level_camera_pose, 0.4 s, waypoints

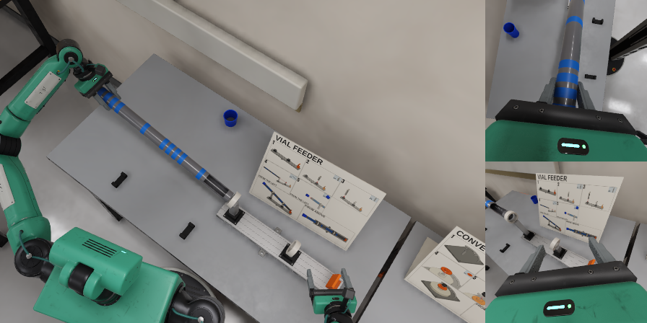R 262 1231 207, -3 53 85, 100 1 3, 90. L -424 1199 770, 41 87 -27, -60 4 -80, 40. Base. Camera 1517, 1 91 42, 100 -1 0
R565808302497553585600501503090 L394800442541587473440504420040 B500500500

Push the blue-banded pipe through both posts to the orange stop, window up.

L396800441542586473440504420030
